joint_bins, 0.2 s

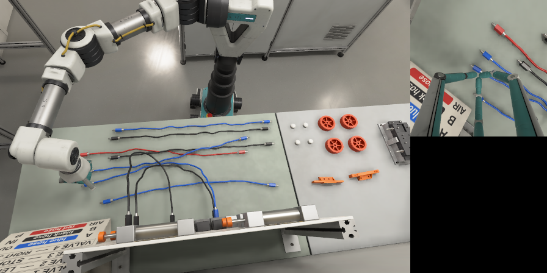R joints 97 56 -88 56 -101 90 70, 665 -518 56, 6 -16 -98, -34 92 -17, 5, tips 0 -11 196, 7 4 195, -6 4 195. Torso joints 291. Base. Camera 797 -125 904, -38 3 -93, -6 100 6

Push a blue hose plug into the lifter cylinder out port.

123 128 128 127 128 123 128 1 128 128 129 129 128 129 128 128 128 128 128 128 128
